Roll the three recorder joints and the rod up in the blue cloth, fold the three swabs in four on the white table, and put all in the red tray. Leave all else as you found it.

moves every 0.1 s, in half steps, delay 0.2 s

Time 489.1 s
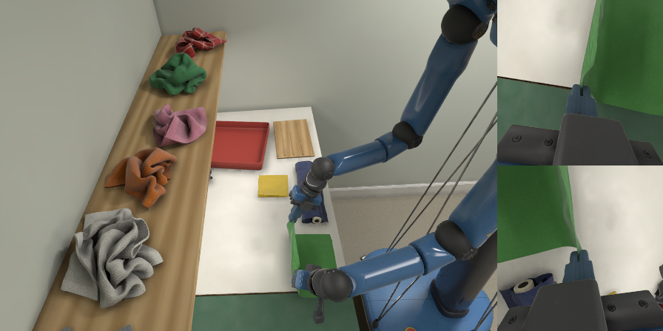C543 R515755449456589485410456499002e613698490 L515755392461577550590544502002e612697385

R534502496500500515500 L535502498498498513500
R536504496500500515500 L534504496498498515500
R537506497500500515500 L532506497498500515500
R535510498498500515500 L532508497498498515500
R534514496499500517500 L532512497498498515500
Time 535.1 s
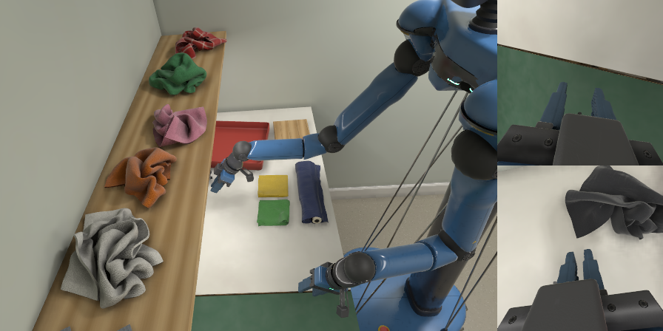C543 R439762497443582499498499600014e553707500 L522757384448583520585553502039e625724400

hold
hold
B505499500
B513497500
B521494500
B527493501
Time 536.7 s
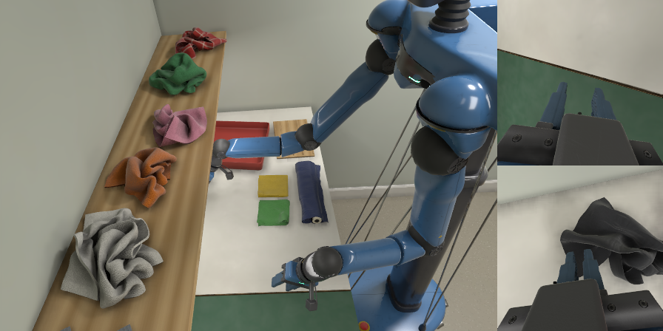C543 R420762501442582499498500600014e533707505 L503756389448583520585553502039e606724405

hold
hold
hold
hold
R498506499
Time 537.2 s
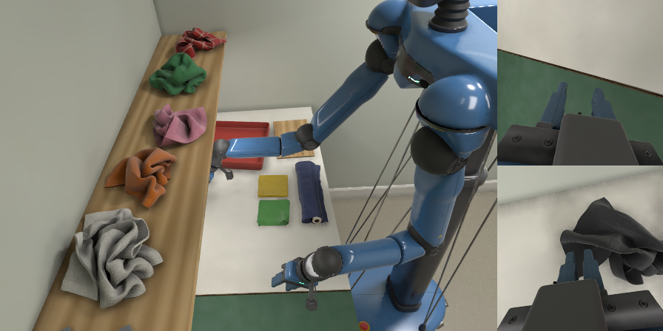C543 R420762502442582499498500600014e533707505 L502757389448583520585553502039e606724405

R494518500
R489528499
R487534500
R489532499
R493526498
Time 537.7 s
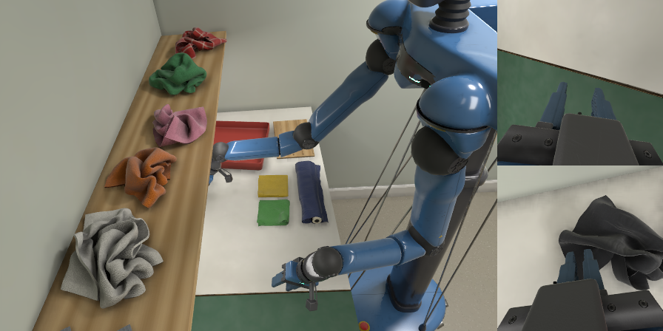C543 R418767501442582499498500600014e531706505 L502756389448583520585553502039e606724405

R498520499
R498512499
R500508500
R500506500
hold
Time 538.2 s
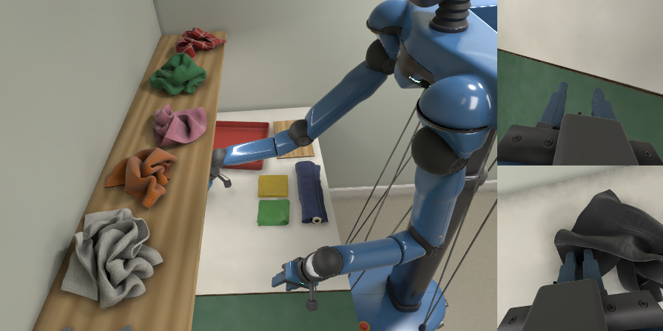C543 R416773501442582499498500600014e527702504 L502756389448583520585553502039e606724405

R502502499500502500497
hold
hold
R500502500499498498496
hold
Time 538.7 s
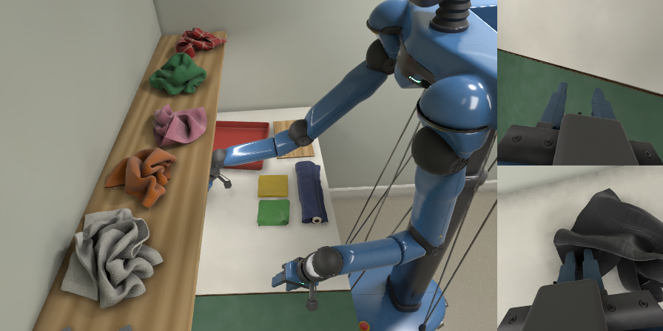C543 R416773501442581499499500600012e527702504 L502756389448583520585553502039e606724405

R501502502500500500503
hold
hold
R504502493
R508502485
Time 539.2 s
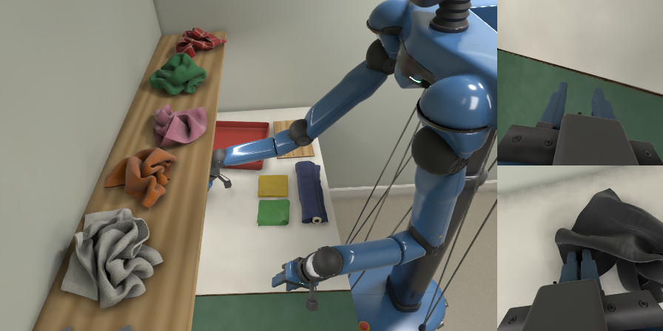C543 R416773501442582499498500600012e527702504 L502756389448583520585553502039e606724405

R512502476
R513502467
R514502463
R515502464
R512502471
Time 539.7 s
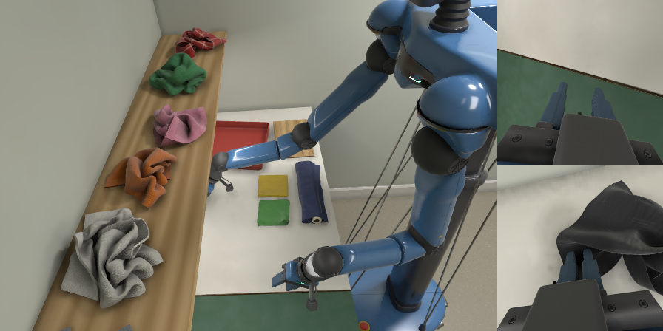C543 R419773495442582499499500600012e529704502 L502756389448583520585553502039e606724405

R509502481
R505502490
hold
hold
hold
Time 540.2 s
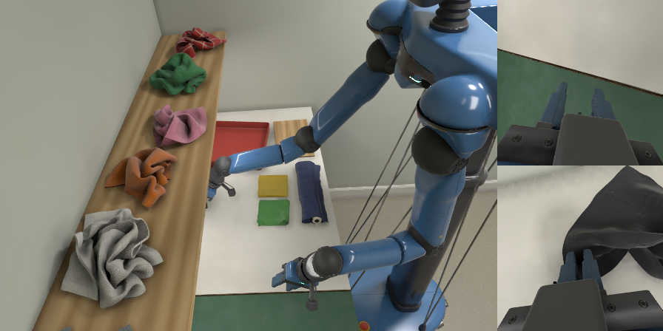C543 R421773490442582499498500600012e532706500 L502756389448583520585553502039e606724405

hold
R503502491501500498500
R507502481
R511502467499500496500
R514502456499500496500
R520502446
R524502439501500498500
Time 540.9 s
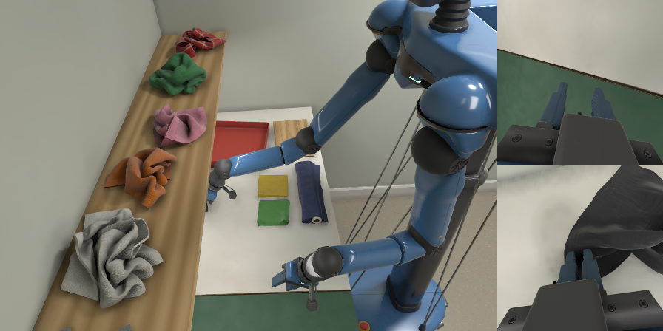C543 R423773484444583499499500600012e533706498 L502756389448583520585553502039e606724405

R524502434501500496500
R524502434499500496500
R525502436499500496500
R526502440
R526502446499500496500
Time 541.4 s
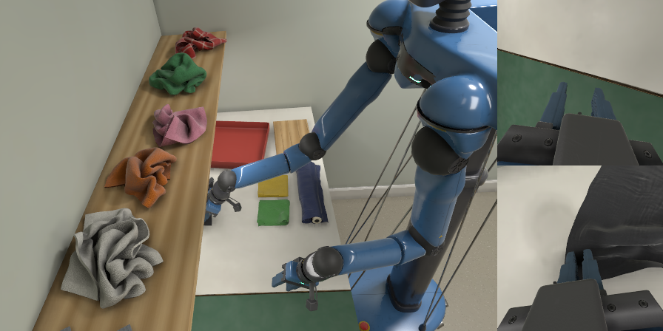C543 R429773468446584499499500600012e535707491 L502756389448583520585553502039e606724405

R527502450501500496500
R527502450501500496500
R527502450498500494500
R529502450498500494500
R531502451501500496500
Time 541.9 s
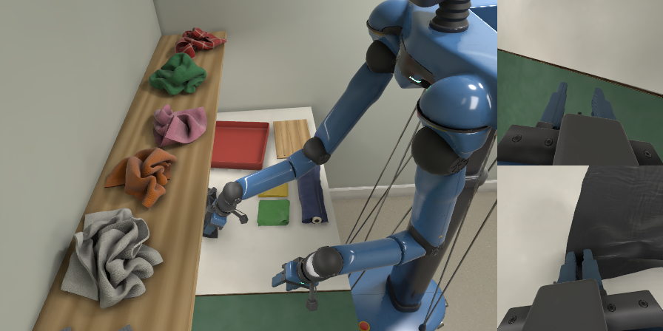C543 R437773452449586500499500600012e538707484 L502756389448583520585553502039e606724405

R533502455501498496500
R535502456500498494500
R536504458500500494500
R537504462498500494500
R544504466498500494500
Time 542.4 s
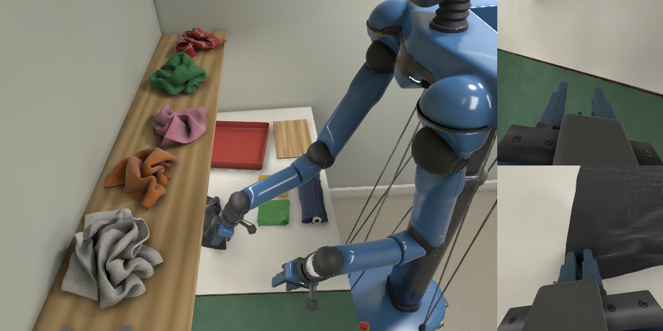C543 R445774441453588500498500600012e541708480 L502756389448583520585553502039e606724405

R551504466500500494500
R559504466500500494500
R563504467500500494500
R560504472500500494500
R556504477500500494500
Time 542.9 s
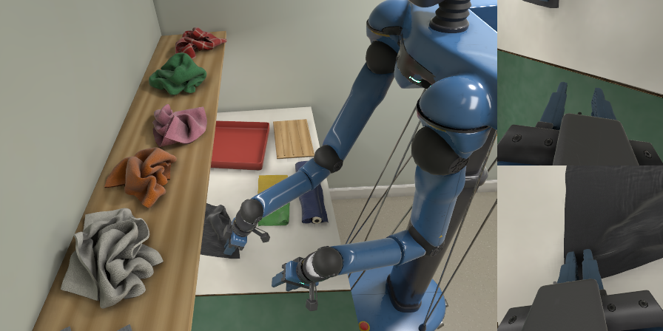C543 R458774431457590499499500600012e547710478 L502756389448583520585553502039e606724405

R543504483500500494500
R528504488500500494500
R513504494
hold
R502502499
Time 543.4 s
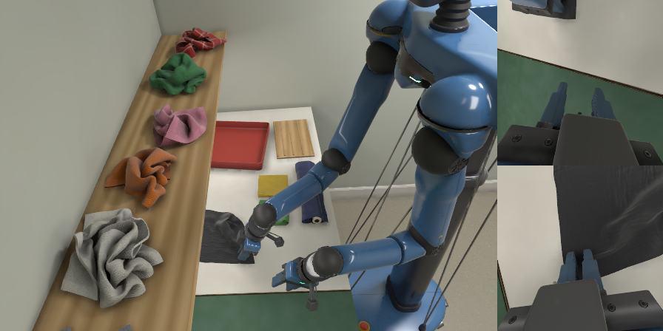C543 R470774426461592500499500600012e553713478 L502756389448583520585553502039e606724405

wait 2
R500496500
R500488500
R500480500
R500478500499498498500
R501482502503486497500
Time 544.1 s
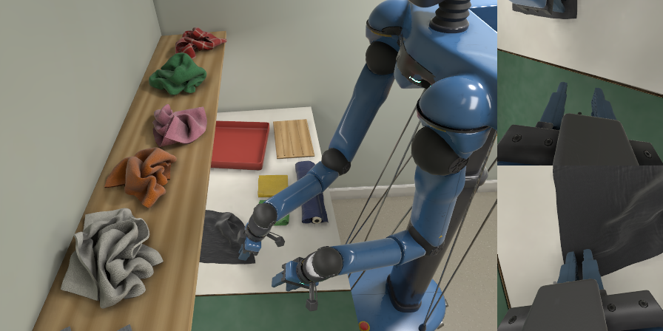C543 R470773426462593500499500600012e554713478 L502756389448583520585553502039e606724405

R497486505507472496500
R497492511509468495500
R498492513509468495500 L500500500500500500497
R497492518509468495500 L499500502498500494500
R496492522509468495500 L495500506497498490500
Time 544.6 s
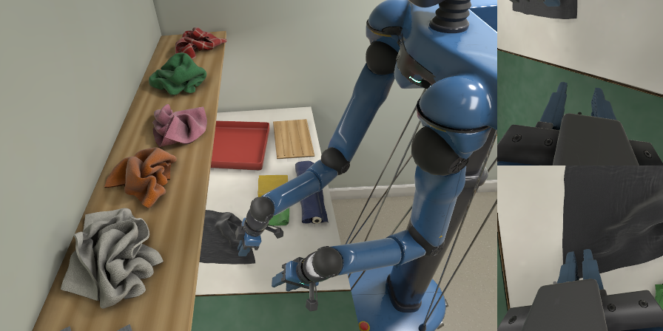C543 R470769427465594497482496598012e553714479 L502756389448583520585553502039e606724405

R495492526509466495500 L490502509497498488500
R496494528508466493500 L487504514496500487496
R496494530511468495500 L483504520496500487500
R494494531509468495500 L480504523497498488497
R494494535509468495500 L476504526497498488500
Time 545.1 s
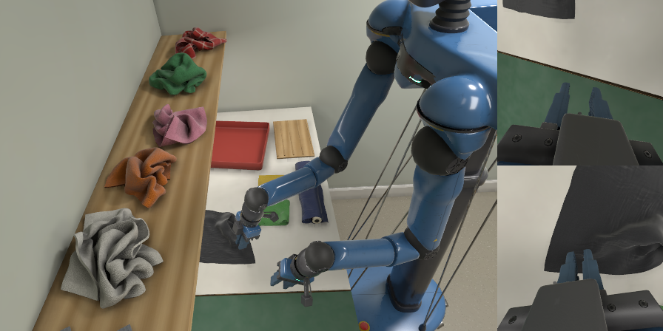C543 R469767434471596495451490587012e552714482 L500757391455588517589545501032e601725402

R496494535509468495500 L476506530496500487497
R495496533509468495500 L472506533497500488500
R493496533509468495500 L470508534497498488497
R493496533509468495500 L470508534497498488500
R493496533510468493500 L469508536497500488497
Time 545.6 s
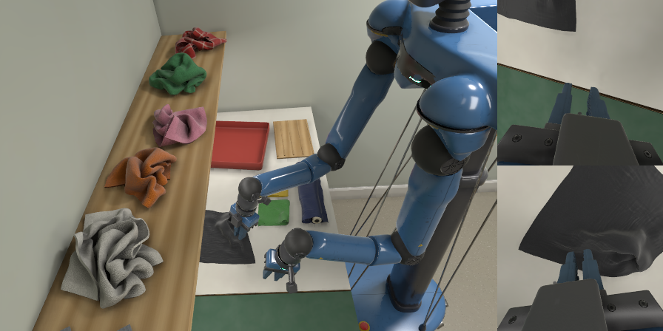C543 R467765444478597496424485564012e550714486 L493759399466593513594534501023e588725399

R494496531510468493500 L469508536496500487500
R494498529509466495500 L469510536496498487500
R493498527509466495500 L469510536499498488500
R494498523509468495500 L471510536499500488495
R494500521507468494500 L473510535497500488500
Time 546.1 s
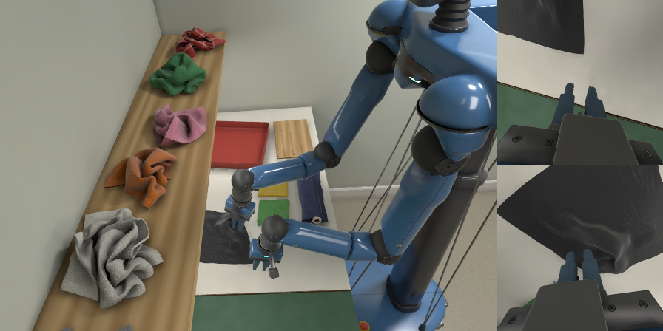C543 R466764452484599498409486539012e547713487 L485761408477597509597523501020e576724400

R494504521504466493500 L472510533497498488497
R492504521502466493500 L476512530497498488500
R492506521502466493500 L479512529497500488500
R491508519502466493500 L479514529497498490500
R491512519503466495500 L479516529496496493500
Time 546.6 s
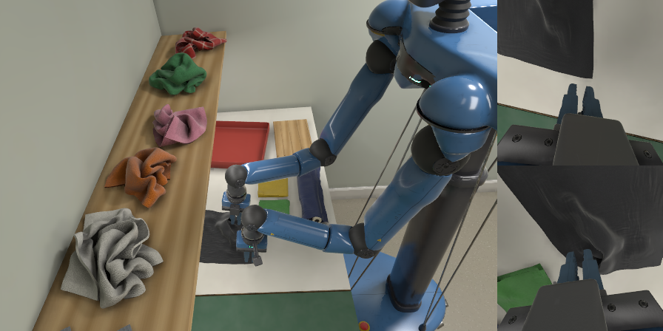C543 R464765458490599499401490507012e544712489 L477765418488599506599512501012e562721403

R492514515503466495500 L481520528496496493500
R493514512502466493500 L483522528496498493500
R495514510502466493500 L488522522496498493500
R498516507502470493500 L492518515496496493500
R499520502503482497500 L496514507
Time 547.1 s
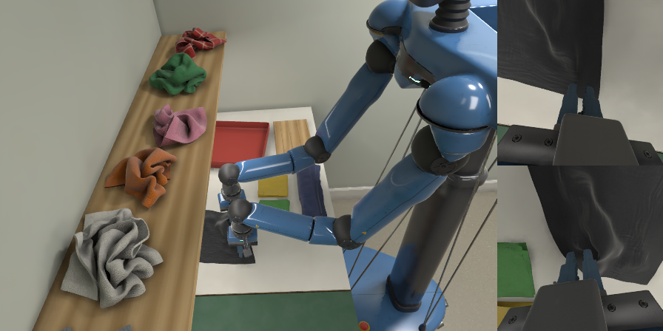C543 R461768462497600499404497474012e539709489 L472770426497600502600503503012e552717408

R500526500502494499500 L499512502
R502520499 L500512500
R502512499 L502508499
R500508500 L502506499
R500506500 L500504500
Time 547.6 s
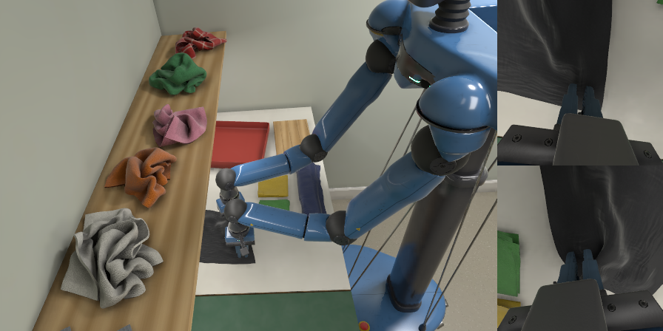C543 R461774463500600500409500460012e536707489 L471774428500600500600500505012e548715409

hold
L499502498
hold
hold
R505502496500506500500 L501502496
R508502491500510500500 L501502489
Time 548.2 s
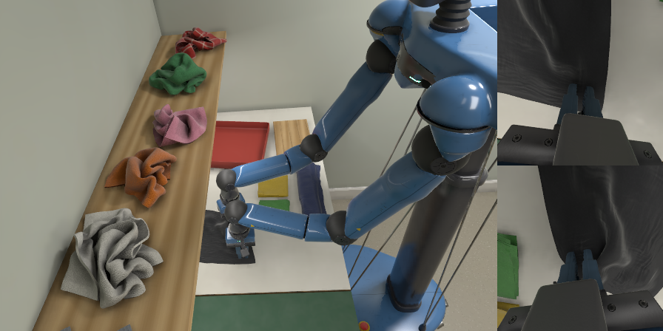C543 R461775463500600500408500460012e536707489 L471775428500600500600500505012e549715409

R514502485500512500500 L501502483
R519502480500512500500 L503502476
R522502475500514500500 L504502472
R523502472499514498500 L504502470
R523502472499512498500 L504502470
